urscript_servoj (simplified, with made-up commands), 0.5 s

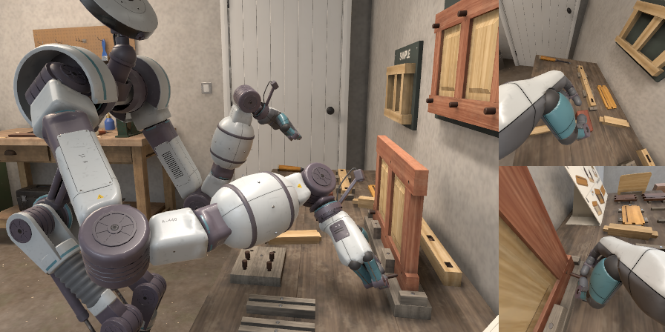R joints 73 39 -52 97 14 -95 142, 851 -293 47, 58 15 -80, 3 -99 -17, 0, tips 24 43 134, 27 69 136, 9 56 79. L joints 49 5 -2 139 -28 -115 89, 646 302 258, 73 -13 -68, -2 -98 18, 12, tips 24 -35 133, 26 -81 136, 9 -54 93. Torso joints 413. Base. Camera 709 -1045 466, -18 96 -22, 98 18 -2
right: servoj([1.2766, 0.6862, -0.9044, 1.6982, 0.2484, -1.6534, 2.4800])
right: rq_move(255)
right: set_thumb([0.024, 0.043, 0.134])
right: set_index([0.027, 0.069, 0.136])
right: set_middle([0.009, 0.056, 0.079])
left: servoj([0.8583, 0.0862, -0.0318, 2.4191, -0.4888, -2.0094, 1.5530])
left: rq_move(230)
left: set_thumb([0.024, -0.035, 0.133])
left: set_index([0.026, -0.081, 0.136])
left: set_middle([0.009, -0.054, 0.093])
set_torso([0.413])
set_base([0.000, 0.000, 0.0000])

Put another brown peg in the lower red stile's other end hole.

right: servoj([1.2843, 0.6787, -0.9027, 1.6840, 0.2486, -1.6510, 2.4721])
right: set_thumb([0.025, 0.053, 0.129])
right: set_index([0.029, 0.058, 0.130])
left: set_thumb([0.025, -0.036, 0.133])
left: set_middle([0.009, -0.054, 0.092])
set_base([0.000, 0.000, -0.0001])
